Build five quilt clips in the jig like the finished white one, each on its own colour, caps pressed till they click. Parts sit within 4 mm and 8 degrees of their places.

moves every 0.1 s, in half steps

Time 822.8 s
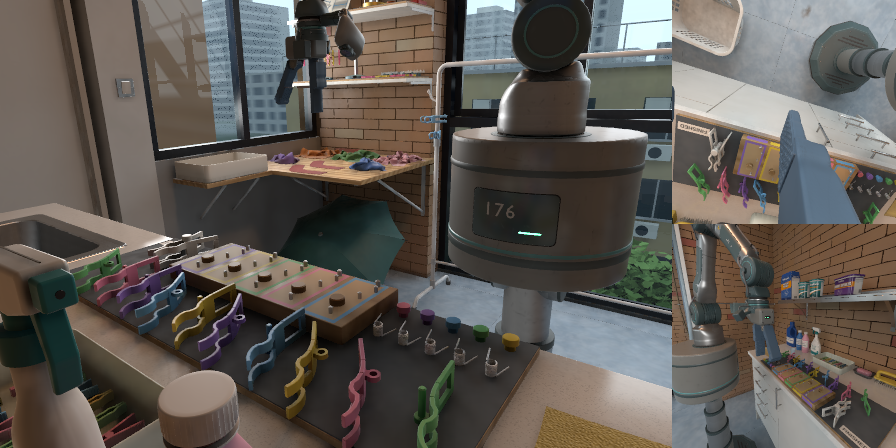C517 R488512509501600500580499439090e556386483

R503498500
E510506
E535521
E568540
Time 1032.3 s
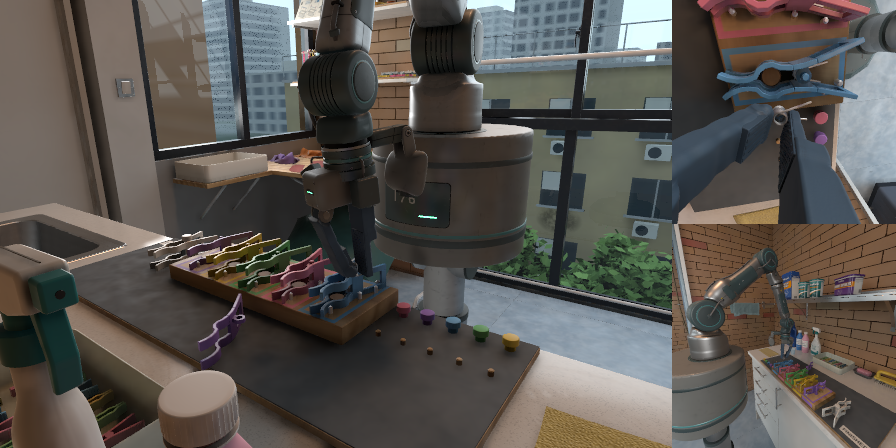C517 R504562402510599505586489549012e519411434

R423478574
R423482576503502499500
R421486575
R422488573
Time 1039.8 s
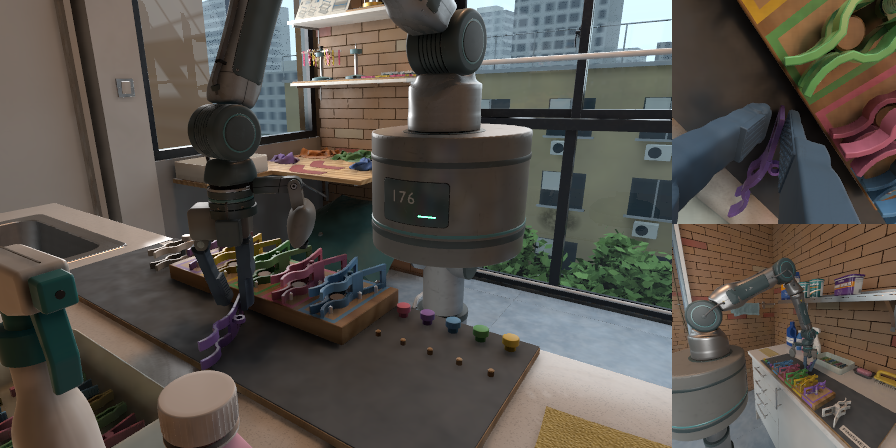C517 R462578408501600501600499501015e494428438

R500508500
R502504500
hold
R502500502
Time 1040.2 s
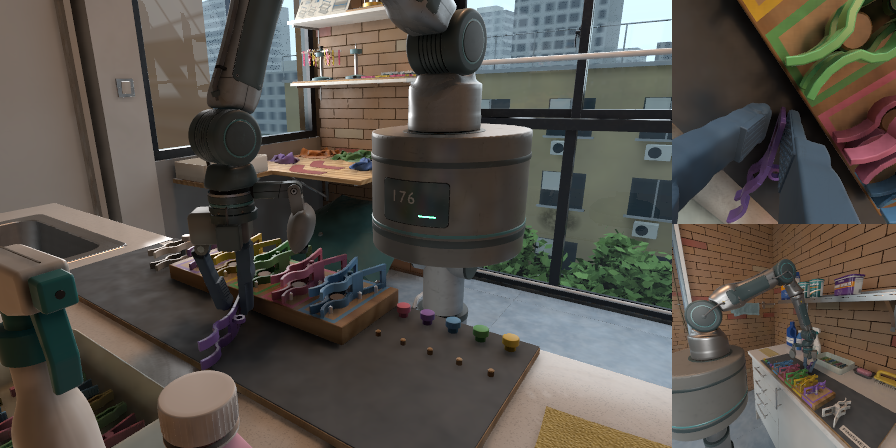C517 R462579407500600501600500501015e494429437

R502498502500500500485
hold
hold
hold
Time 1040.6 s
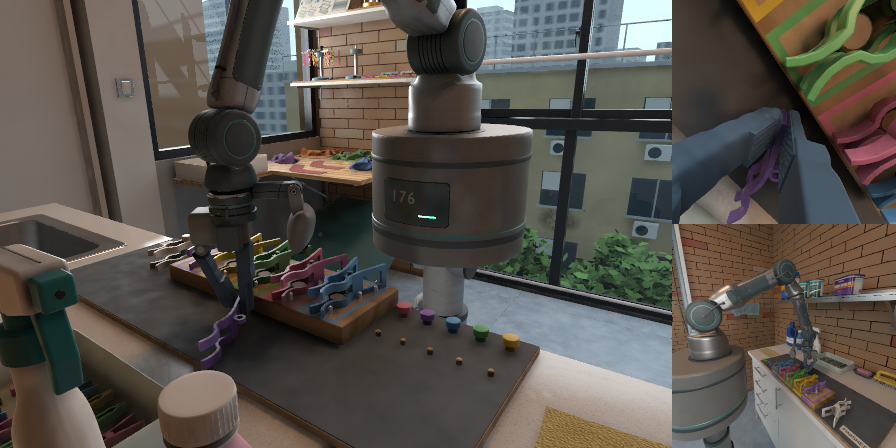C517 R462579408501600501600499501004e494430437

R502496500
R502484500
R502470502
R502448504
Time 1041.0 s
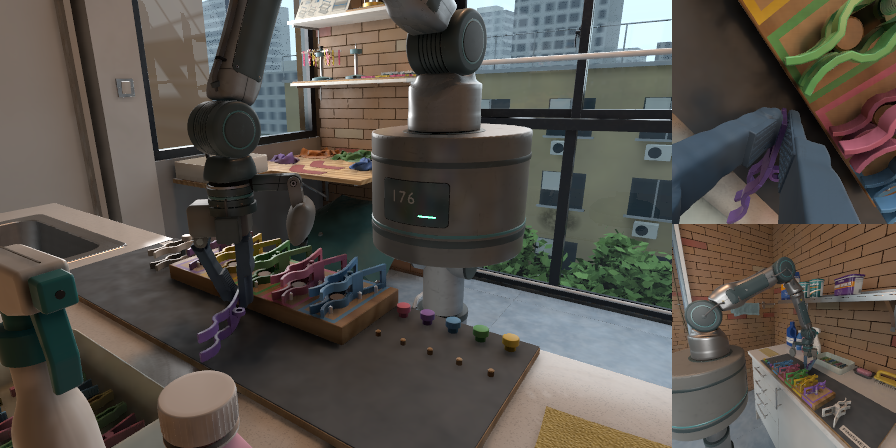C517 R462576408501600501600499501004e495427438

R500432512
R491428536500506500500
R485434566500512500500
R478446588500516498500
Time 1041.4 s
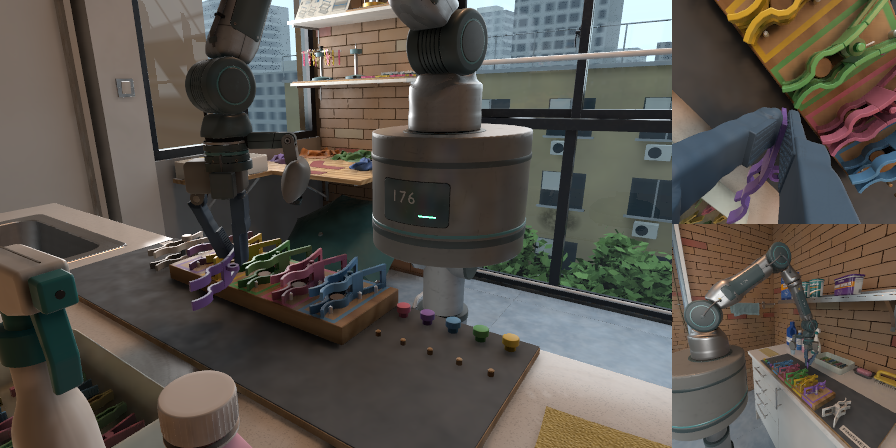C517 R459561417500600500600500496004e497416447

R474458599500516498500
R474470604502518498500
R475476605502518500500
R475482606502518500500
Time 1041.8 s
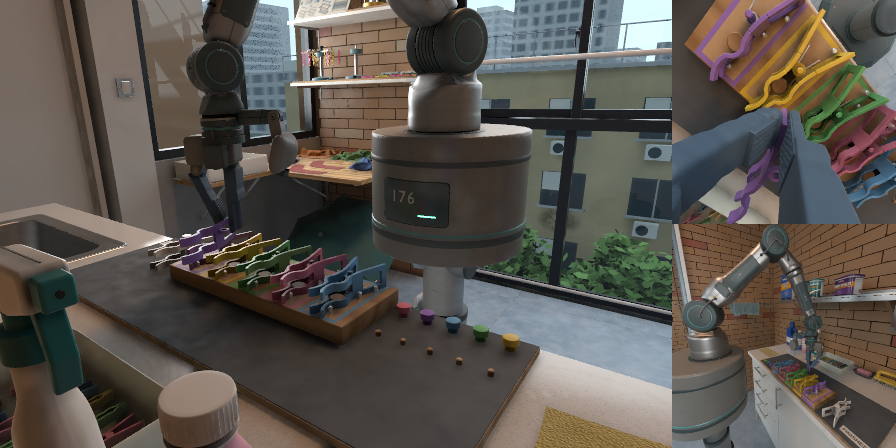C517 R453555439502600499598498483004e495408461

R474486605502518500500
R473494607502518500500
R472500605502518500500
R476508599502516499500
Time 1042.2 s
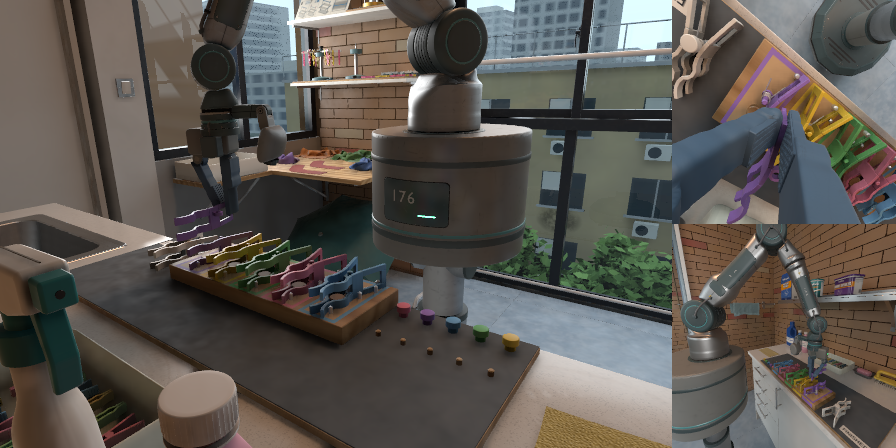C517 R447555461503600499595497470004e491406475

R480514587502514499500
R486520561501508502500
R491520535501504502500
R497516516
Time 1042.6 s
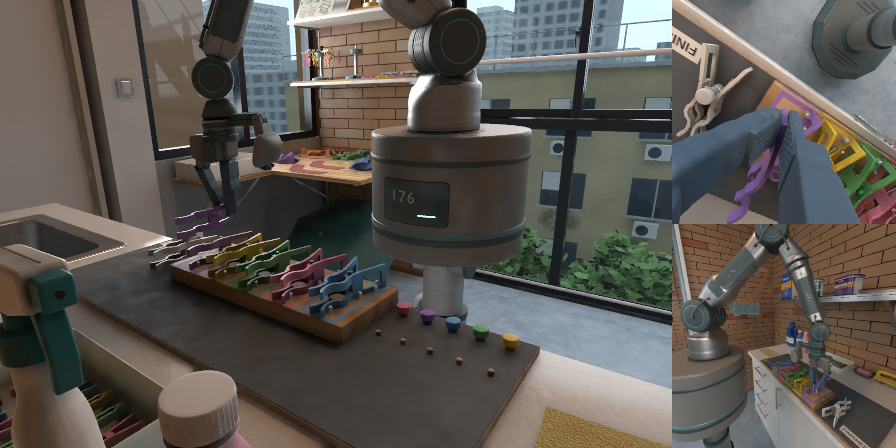C517 R444559473503600499593497464004e486409482

R500510506
R503504501
R504500500
hold
hold
